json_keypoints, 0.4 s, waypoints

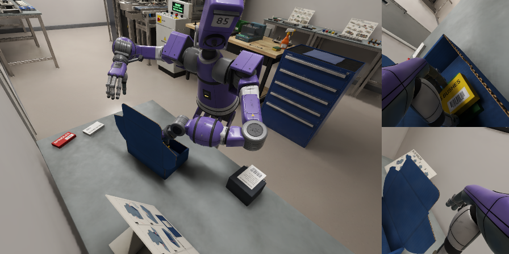R 469 -203 290, 31 21 -93, 76 53 37, 96, tips 15 -14 122, 21 107 124, 4 108 125, -13 108 121. L 437 -19 44, 23 -1 -97, 5 100 0, 50, tips 15 -11 124, 21 -75 126, 4 -76 125, -12 -72 121. Base. Camera 921 434 739, -67 -39 -63, -57 82 10
{"right": {"points": [432.4, -228.5, 401.4, 425.3, -234.5, 268.5, 513.3, -172.5, 311.6], "thumb": [15.0, -13.6, 122.3], "index": [21.2, 106.6, 123.9], "middle": [3.9, 107.9, 124.8], "ring": [-12.7, 108.2, 121.0]}, "left": {"points": [410.1, -17.1, 160.9, 439.1, 16.2, 44.0, 435.8, -53.4, 44.1], "thumb": [15.1, -11.0, 124.4], "index": [21.3, -75.3, 125.6], "middle": [4.0, -76.1, 125.3], "ring": [-12.5, -71.8, 121.4]}, "base": [0.0, 0.0, 0.000]}

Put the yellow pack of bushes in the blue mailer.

{"right": {"points": [432.3, -228.4, 401.5, 425.3, -234.4, 268.6, 513.3, -172.4, 311.7], "thumb": [15.5, -14.2, 122.0], "index": [21.5, 107.4, 123.2], "middle": [3.9, 108.1, 124.8], "ring": [-12.6, 108.3, 121.0]}, "left": {"points": [409.7, -16.2, 151.0, 439.1, 18.3, 34.2, 435.6, -53.6, 34.3], "thumb": [15.3, -9.9, 124.4], "index": [21.2, -76.4, 125.7], "middle": [3.9, -78.0, 125.4], "ring": [-12.5, -72.6, 121.2]}}
